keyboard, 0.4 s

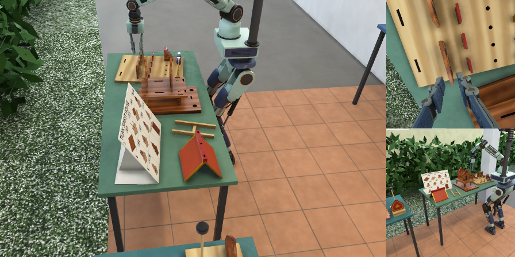R -300 967 1918, 1 100 -1, 100 -1 0, 28. Base. Camera 1903, 2 63 78, 100 -4 0

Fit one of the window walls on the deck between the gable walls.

> a6 f43 w19 e1
